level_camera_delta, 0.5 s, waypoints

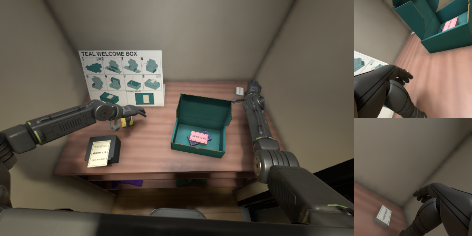R 380 576 589, 21 81 55, 29 -59 75, 81, tips 12 -10 103, 18 89 104, 3 89 106, -10 90 102, -23 85 87. L -198 604 413, 5 100 8, -76 9 -65, 81, tips 13 10 104, 18 -88 104, 3 -88 106, -10 -89 102, -22 -85 87. Base. Head 3 54. Camera 1505, 0 82 58, 100 0 0

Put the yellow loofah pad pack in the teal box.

R500500500500500500500t500500500i500499500m500500500r500500500l500502499 L426519552492521507500t500500500i500500500m500500500r500500500l499497498 B500500500
